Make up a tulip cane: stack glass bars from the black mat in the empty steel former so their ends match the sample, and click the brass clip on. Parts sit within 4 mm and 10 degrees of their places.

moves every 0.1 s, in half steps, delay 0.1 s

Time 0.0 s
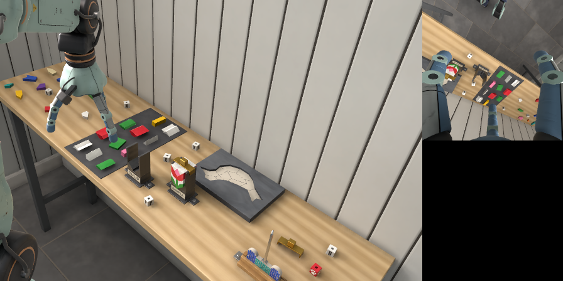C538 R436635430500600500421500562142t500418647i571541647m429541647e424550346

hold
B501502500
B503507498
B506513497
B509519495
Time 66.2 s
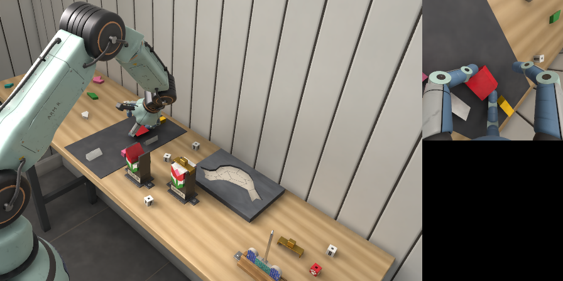C538 R446701519460582540532471590063t500463647i539523647m468519647e439587441

Rt500504500m505496498
Rt500504500m505496499
Rm505495499
hold
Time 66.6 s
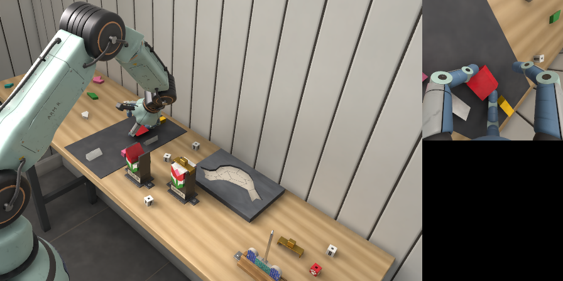C538 R446700519460582540532471590062t500464647i539523647m470518647e439587441

hold
R498486499498500496500
R498472496493500493500
R500462483488500486500
R503458465480500480500
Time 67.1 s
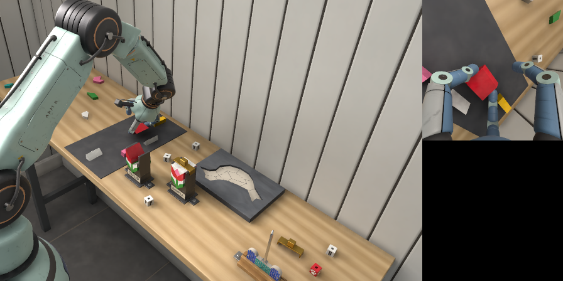C538 R447696517465586536530474592062t500464647i539523647m470518647e436582439

R506454447474498474500
R508450437473498473500
R510450428473500473500
R510450421471500472500
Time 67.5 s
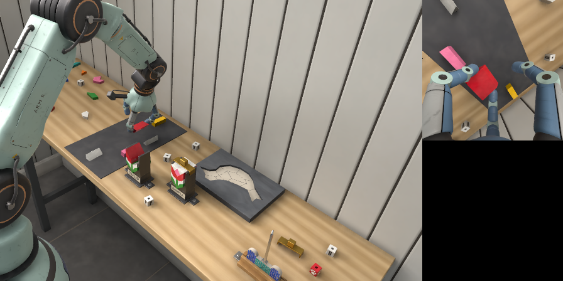C538 R449686503482597518527487596062t500464647i539523647m470518647e429571430

R511454419471498472500
R513456418471498472500
R513460418471498472500
R511464417469500471500
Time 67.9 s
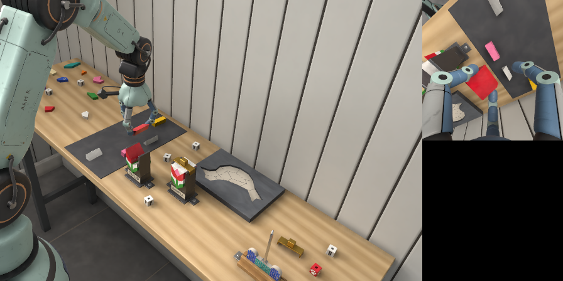C538 R451677488500600501525499597062t500464647i539523647m470518647e423565423

R510472421470500473500
R512480425470498473500
R510494435472498475500
R506504450476500475500
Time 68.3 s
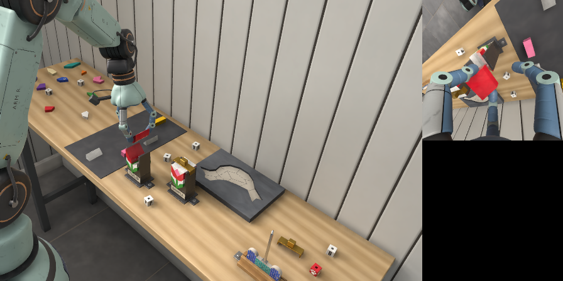C538 R455672469522595478526516595062t500464647i539523647m470518647e418560417

R503514468480500480500
R502518484485500487500
R502514494
R501506498497500498500
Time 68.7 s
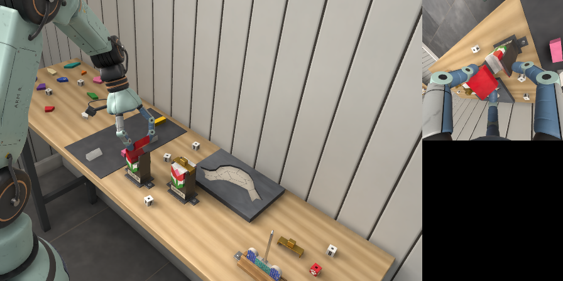C538 R455675464532589468528523593062t500464647i539523647m470518647e417562420

hold
hold
R500524500
R500548500
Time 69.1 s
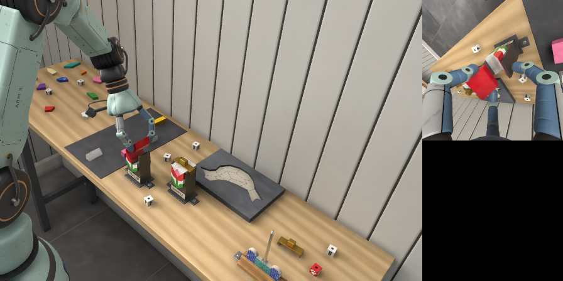C538 R456675464532589468528524593062t500464647i539523647m470518647e417562421

R500550500502500501500
R500534500505500506500
R502520497512500511500
R502512497515500513500
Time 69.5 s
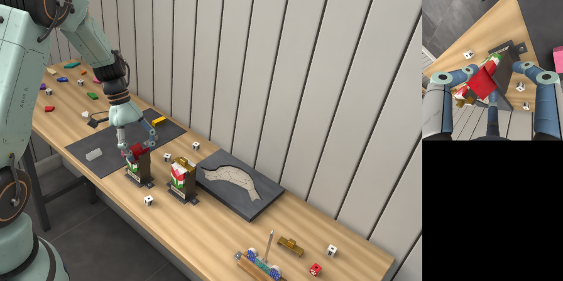C538 R456685464530591470527522594062t500464647i539523647m470518647e419565425

R503506500
R500502500502500504500
R500500500
hold
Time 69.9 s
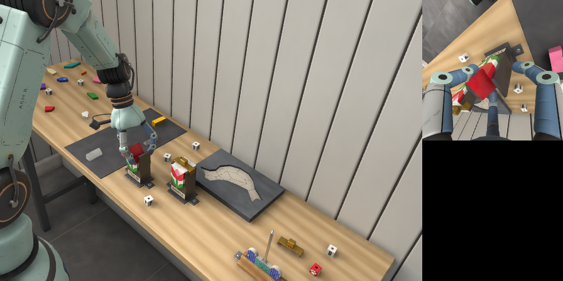C538 R456686464525594475526518595062t500464647i539523647m470518647e420564423

hold
R500500500
Rt500500499m499500500
Rt500501500m501500500
Rt500498500i502501500m498501500
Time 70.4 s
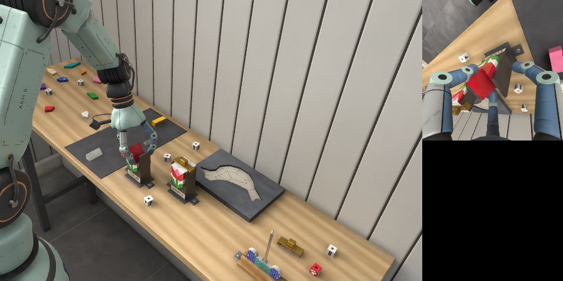C538 R456686464525594475526518595063t500463647i539523647m469519647e420564423

Rt500496500i504502500m497502500
R500498500t500489500i506503500m491504500
R500494500t500492500i502501500m492503500
R499480502503500502500i498499500m495502500
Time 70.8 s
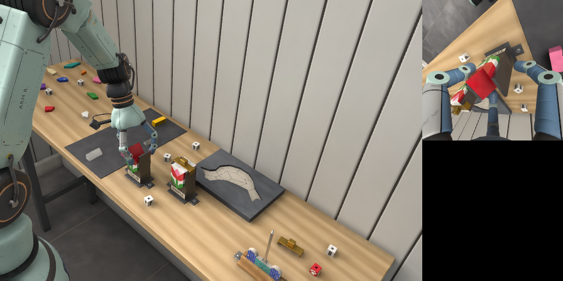C538 R456685464525594475526518595076t500455647i543525647m463522647e420563423

R498462503505500506500t500500499i496497500
R493450513511500513500
R487450528519500518500
R481462540522502524500
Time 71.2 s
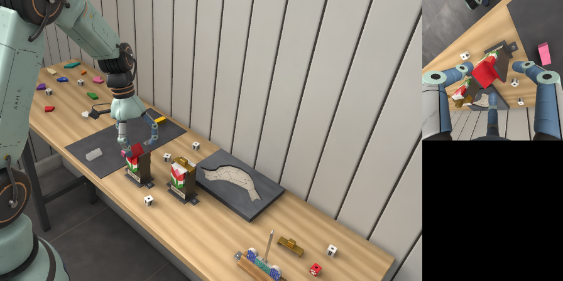C538 R454676468516597484525512596074t500455646i540523647m462523647e419559415

R478484548524502525500
R476502554524500525500
R475516556526500526500
R476530554526500526500
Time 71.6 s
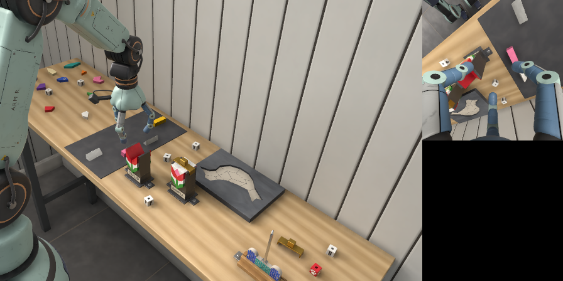C538 R448675479498600502524499597074t500455646i540522647m462523647e420560415

R475540551526500526500
R479548546524500525500
R483554537522500524500
R488552526519500518500
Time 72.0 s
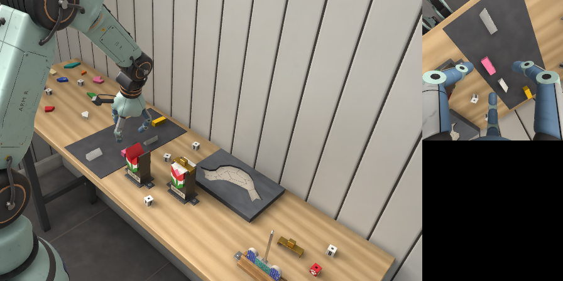C538 R444684489482597517525488596074t500455646i540522647m462523647e424563420

R494544515515502513500
R498530506510502510500
hold
hold
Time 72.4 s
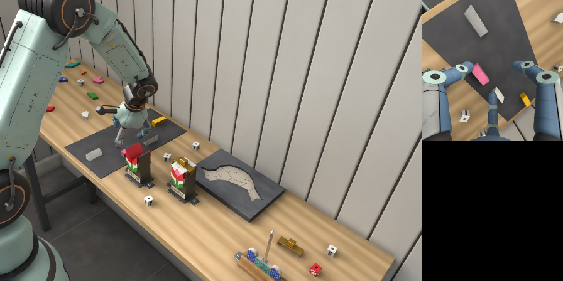C538 R442692492473592527527481594074t500455646i540522647m462523647e430568425

hold
hold
R498520499
R498538499
R500544500
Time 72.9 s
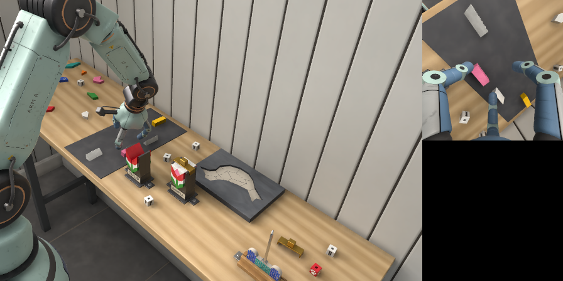C538 R442694492473592527527481594074t500455646i540522647m462523647e431570427

R502536501
R500524500
R500514500
hold
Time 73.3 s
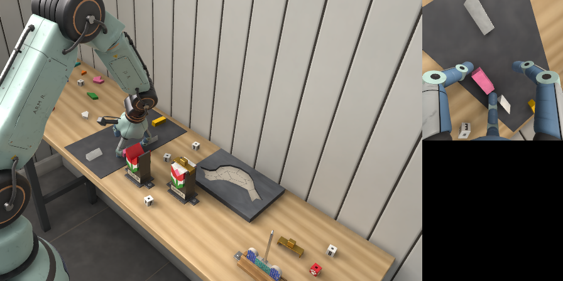C538 R442701493473592527527481594074t500455646i540522647m462523647e432573430

R500502500
hold
hold
Rt500509500m507495499
hold
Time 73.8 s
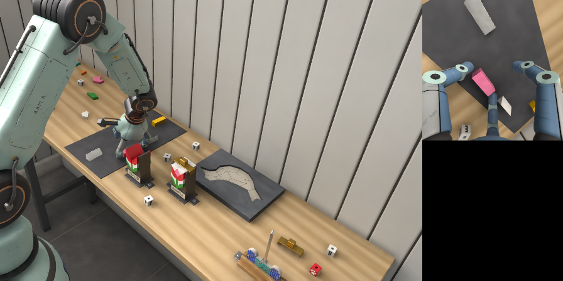C538 R442702492473592527527481594072t500456647i540522647m463522647e433573431

Rt500508500m507496500
hold
hold
Rt500502500m503498500
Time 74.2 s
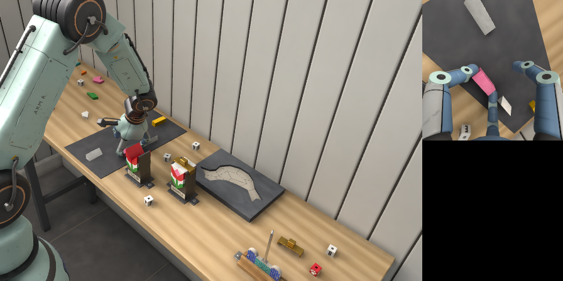C538 R442702492473592527527481594063t500463647i540522647m468519647e433573431

Rt500503500m503496500
Rm503495499
Rt500504500m503495499
Rt500504499m503494498
hold
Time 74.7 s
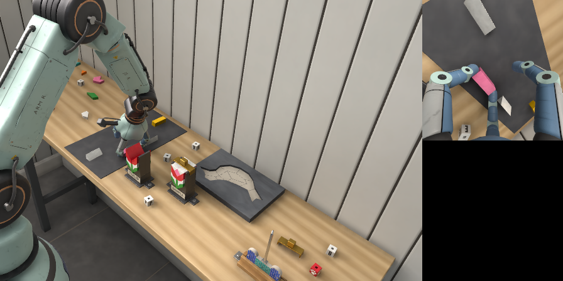C538 R442701492473592527527481594062t500464647i540522647m469518647e433573431

hold
R500482500497500498500
R501462498495500494500
R501446491489498487500
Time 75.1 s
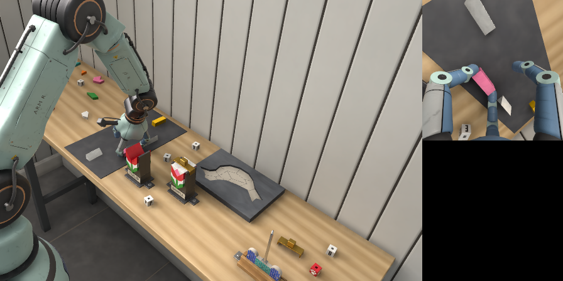C538 R442699492474593525527482595062t500464647i540522647m468518647e431571429

R504440481481498482500
R510436473478500476500
R513438465475500472500
R515444459474500474500
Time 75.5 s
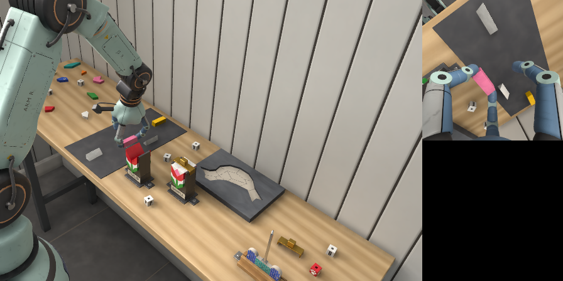C538 R444686487488599512525491597062t500464647i540522647m468517647e423563421

R519448457474500474500
R520454455474500471500
R518460454474500471500
R517470456473500473500
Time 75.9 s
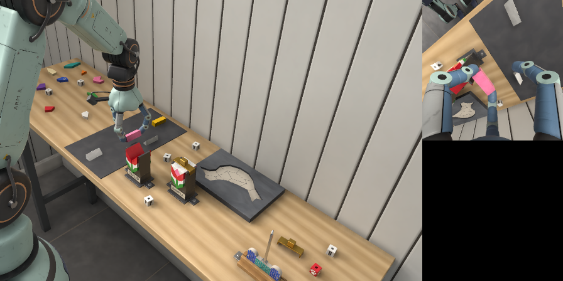C538 R448676478506600496524503597062t500464647i540522647m468517646e419560417

R516480460474500474500
R516492465474500474500
R511506471478500476500
R507518483483500483500
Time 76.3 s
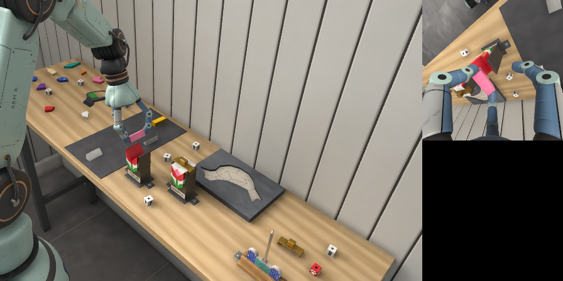C538 R452671469525594478526516595062t500464647i540522647m468517646e416559416

R504520491487500488500
R502514497493498493500
hold
hold
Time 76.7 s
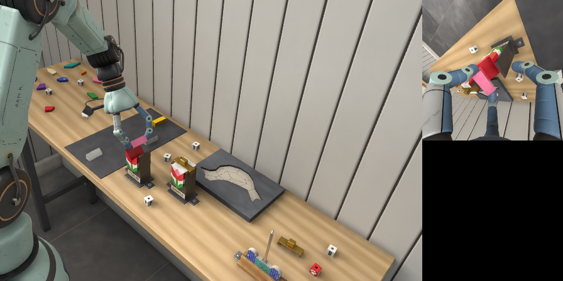C538 R454675466534589469528522593062t500464647i540522647m468517646e416562421

hold
R498522499497500500500
R498542499497498500500
R499542502497498500500
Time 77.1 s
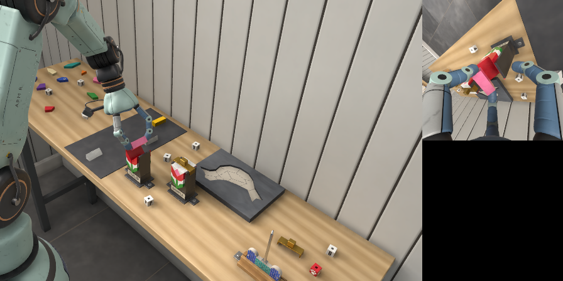C538 R453678466534588468527523593062t500464647i540522647m468517646e417564424

R499530502
R498520499
R500514500
hold
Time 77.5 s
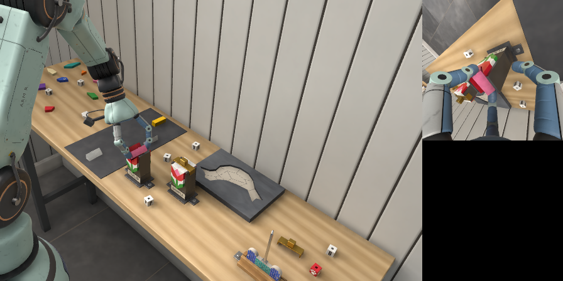C538 R453684466534588468527524593062t500464647i540522647m468517646e418566427

R500502500
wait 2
Rt500501500m501500500
Rt500501500m501500500
Rt500499500i501501500m499500500
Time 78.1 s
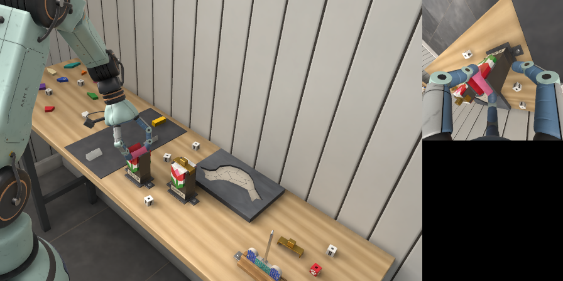C538 R453685466534588468527524593063t500464647i540522647m468518647e418566428

R500498500t500497500i503502500m497501500
R500496500t500495500i505503500m495502500
R500490500502500501500t500491500i503502500m493504500
R497474500505500506500t500494500i498499500m495503500
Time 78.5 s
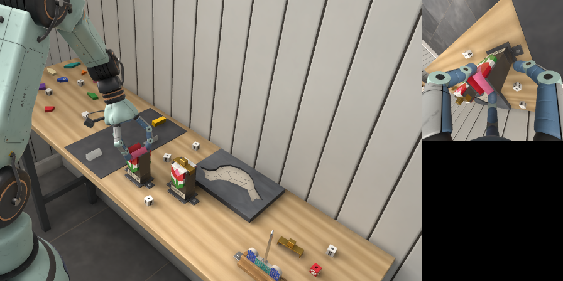C538 R453684466534588468527524593070t500460647i543524647m465519647e418566427

R492458504509500511500i496498500
R480456510516500519500
R468464517521498522500m500501500
R458476521521498525500
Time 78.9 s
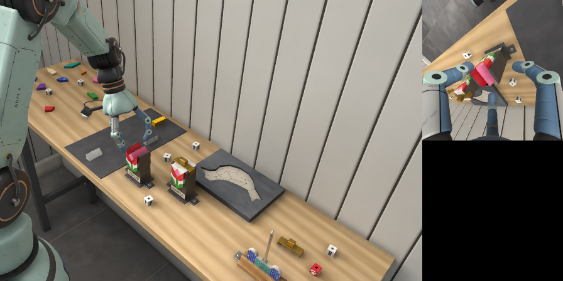C538 R449675469523595479523516596074t500455647i540523647m461522647e416560417

R454492523523500526500
R450506525523500526500
R448514527523498526500
R446520527523498526500
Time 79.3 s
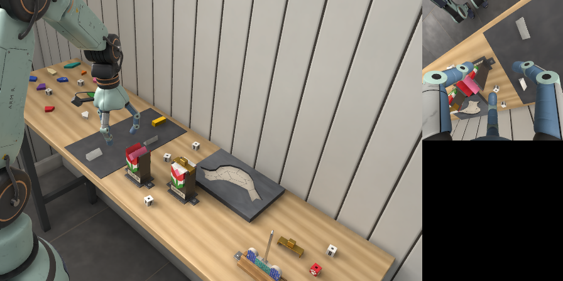C538 R439675474507600493521505598074t500455647i539523647m461522647e415558413

R446526527522498528500
R447530526523498529500
R450534525525500528500
R452538522523500526500
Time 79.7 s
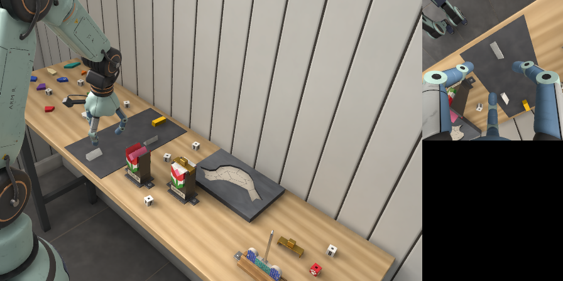C538 R425682481484598513520490598074t500455647i539523647m461522647e416558414

R454538519523498526500
R463536517523498526500
R471534513520500524500
R483526507514500518500
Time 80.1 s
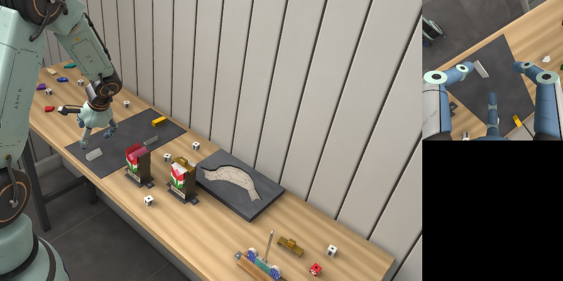C538 R417688486468591527521480596074t500455647i539523647m461522647e419561418

R492518504511500513500
R497508500507500507500
hold
hold
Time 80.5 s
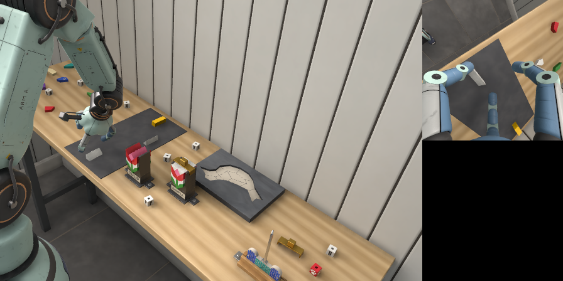C538 R415691487461586533523474594074t500455647i539523647m461522647e422564422

R500500500
R500504500
R500520500
R500536500500498500500
R502540501
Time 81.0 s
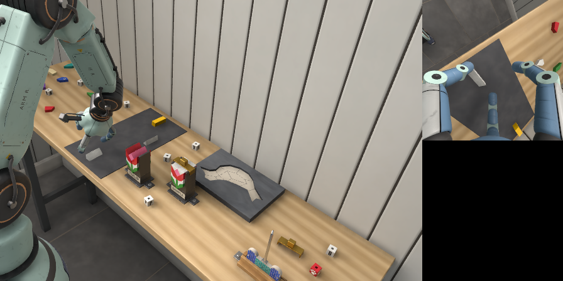C538 R415694487461586533523474594074t500455647i539523647m461522647e423566425

R500536500
R501524498
R501514498
R500506500
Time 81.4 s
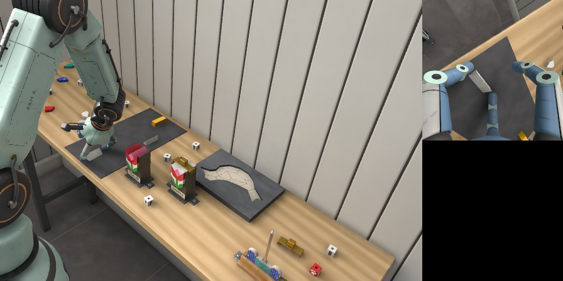C538 R415701487461586533523474594074t500455647i539523647m461522647e425569429

hold
hold
Rt500513499m512492499
Rt500514499
hold
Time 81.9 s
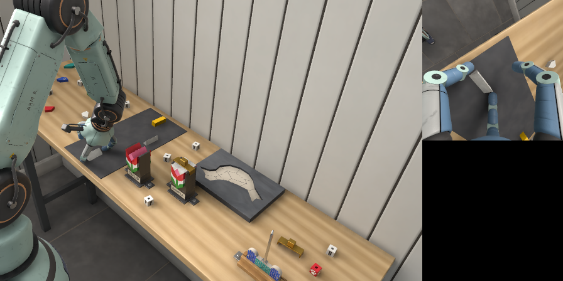C538 R415701487461586533523475594071t500457647i539523647m463522647e425569429

Rt500506499m505496500
Rt500507499
hold
Rm504494499
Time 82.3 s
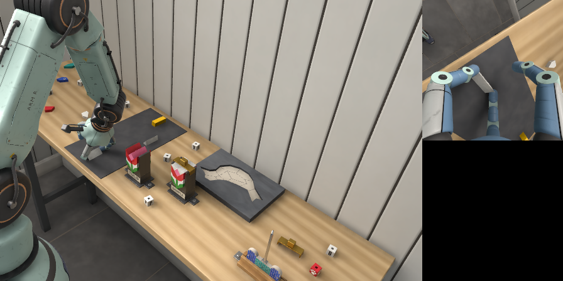C538 R415701487461586533523474594062t500466647i539523647m469519647e425569429

Rt500505499
hold
hold
R500486500498500496500
R504470498495500494500
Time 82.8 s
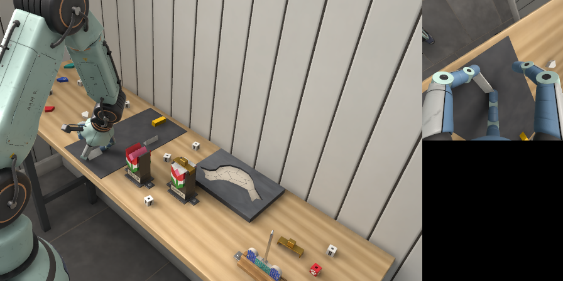C538 R415701487461586533523474594061t500467647i539523647m469520647e425569429

R513460492489500487500
R528454485482502480500
R545448478479502475500
R557444472475502472500
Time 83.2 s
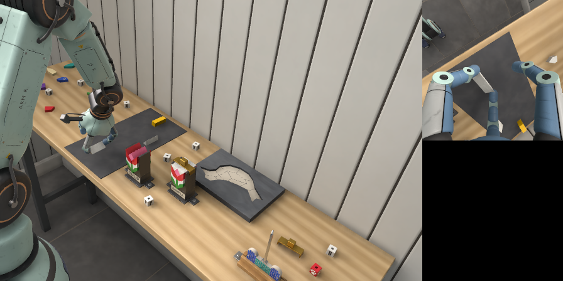C538 R420692484472593524521482596061t500467647i539523647m469520647e421564422

R566444466474502471500
R570446464474502471500
R570450464474502471500
R570456464475502472500
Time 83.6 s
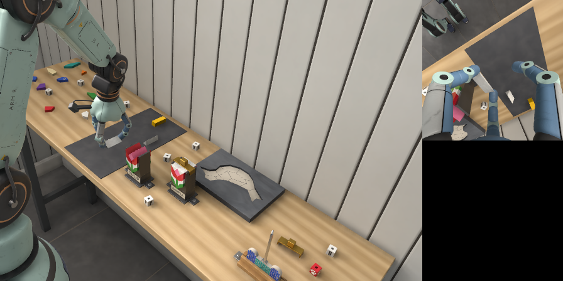C538 R434680476492599506520496598061t500467647i539523647m469520647e417558413

R567462465475502472500
R563472467474502471500
R555486471474502474500
R544500477478502476500
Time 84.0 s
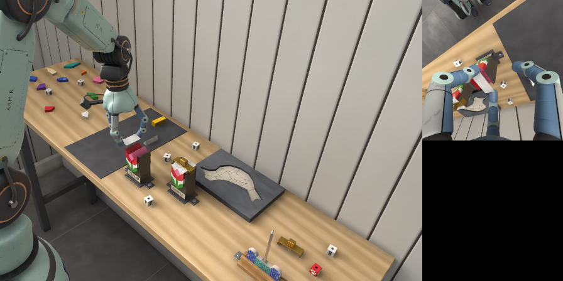C538 R449673468512599488522509597061t500467647i539523647m469520647e416557411

R528514485482502480500
R515518493488502486500
R504512498493500493500
R501504498
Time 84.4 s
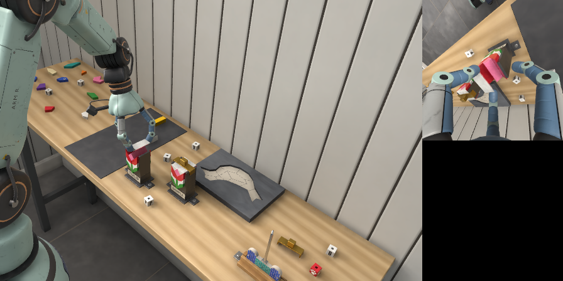C538 R455675465523594477525517595061t500467647i539523647m469520647e418559416

hold
hold
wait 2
R500518500
R500534500502500501500
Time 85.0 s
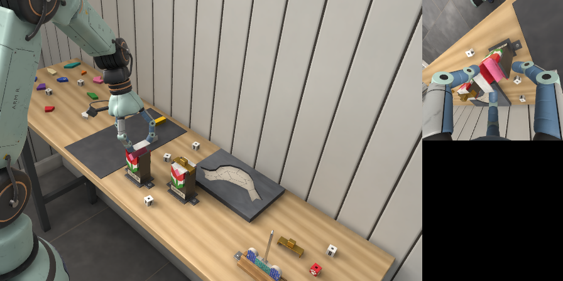C538 R455675464524594476525517595061t500467647i539523647m469520647e418560416

R500530500
R498516499
R498508499
hold
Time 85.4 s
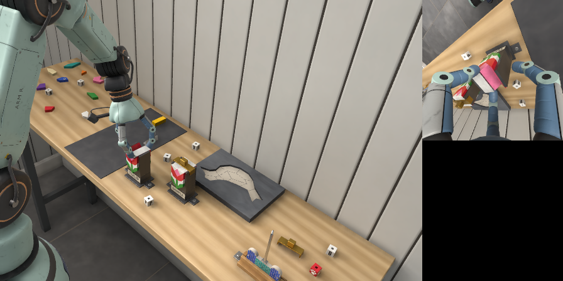C538 R455681464524594477525517595061t500467647i539523647m469520647e419561419

hold
Rt500504499m503495499
Rt500501500m501498500
Rt500499500i501501500m499501500
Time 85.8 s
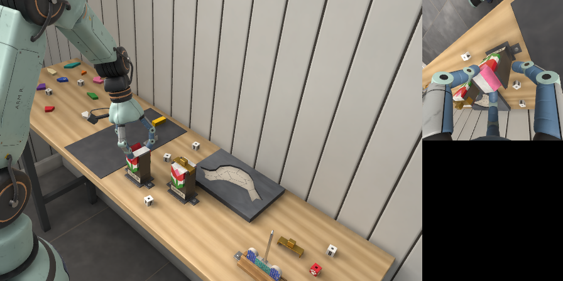C538 R455681464524594477525517595061t500466647i539523647m469520647e419561419

R500500500t500497500i503502500m497502500
R500496500t500495500i505503500m495502500
R502488501t500488499m492503499
R502474504501506498500t500491499i500500499m495502499
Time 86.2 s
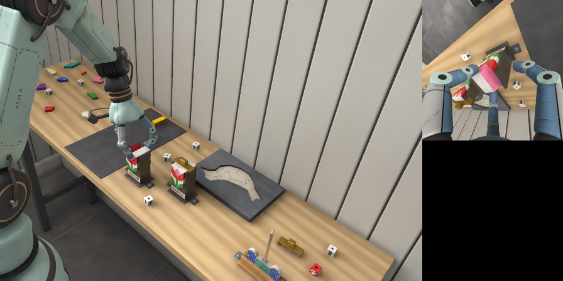C538 R455681464524594477525517595067t500463647i542524647m466521647e419561419

R503462507502516494500i496498499m497501499
R505460521505524489500t500499500
R509468536508530486500t500501500i497498500m500499500
R509484546506532485500
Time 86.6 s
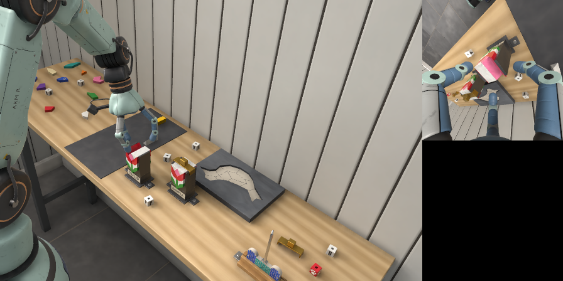C538 R456674467525594477536513592076t500454646i540524646m461523646e418560417

R511498553506532485500
R512512555506532485500
R512520555508532486500
R511526557508532486500
